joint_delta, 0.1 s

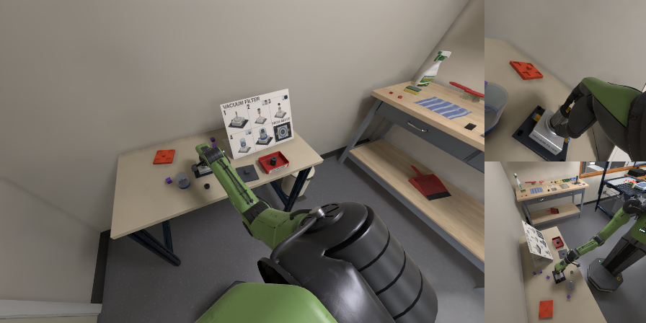R joints 26 8 77 -49 10, 685 -242 926, 30 -4 -95, 94 -16 30, 26, tips 15 19 125, 15 75 125, 6 44 68, -10 40 60. Torso joints 791. Head -38 48. Camera 112 -49 1544, 53 -41 -74, -62 -79 0

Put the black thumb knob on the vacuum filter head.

R500500502498500501t500498500i500502500m500500505r500500505 E501500
